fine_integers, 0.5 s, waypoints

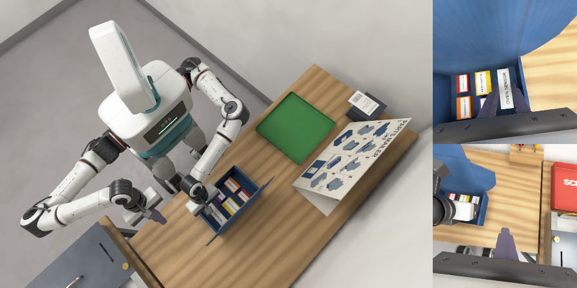R 391 -267 198, 34 -1 -94, -4 -100 -1, 0. L 492 -109 58, 34 -1 -94, -4 -100 0, 33. Base. Camera 655 -131 1212, -30 20 -93, 72 69 -8
39063,-26696,19803,30926,-594,5425,0,49196,-10941,5843,30908,-676,5440,3306,0,0,0

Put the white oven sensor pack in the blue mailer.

39042,-26690,19823,30923,-594,5431,0,49174,-10949,3131,30908,-677,5440,4506,0,-6,-2
